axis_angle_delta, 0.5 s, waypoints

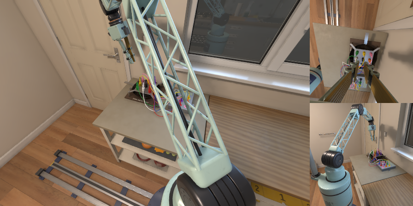R 908 -181 1111, -24 -19 -95, 59 -80 1, 21. Base. Camera 48 166 1560, 60 -38 -71, -54 -84 0

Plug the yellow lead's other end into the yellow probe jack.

done
